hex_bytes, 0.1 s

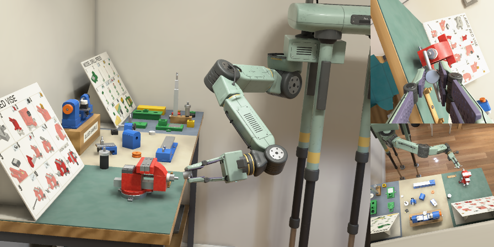R 44 496 1412, -96 13 -24, -22 -89 39, 21. Base. Camera 1355, 1 24 97, 100 -4 0

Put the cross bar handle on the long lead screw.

88B7C580F72582C76CFFF800800800
